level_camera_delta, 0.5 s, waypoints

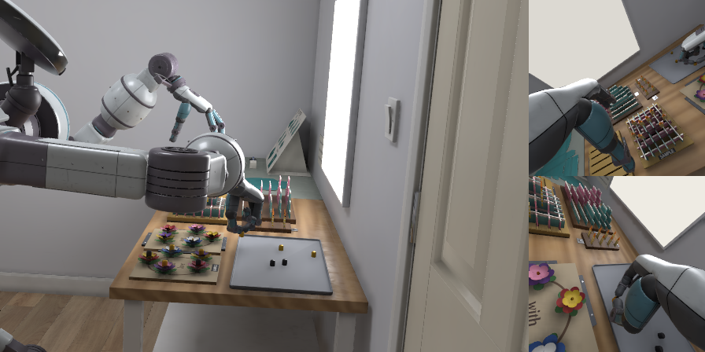R -24 493 1792, 0 100 0, 71 0 70, 0, tips 24 42 134, 27 69 136, 9 55 80. L -199 296 2175, 0 100 0, -100 0 2, 119, tips 21 14 152, 30 -130 154, 6 -130 154. Camera 538, 1 18 98, 100 -7 0

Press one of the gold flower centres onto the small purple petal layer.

R359488494500484501500t501506498i501494497m500500500 L500500500
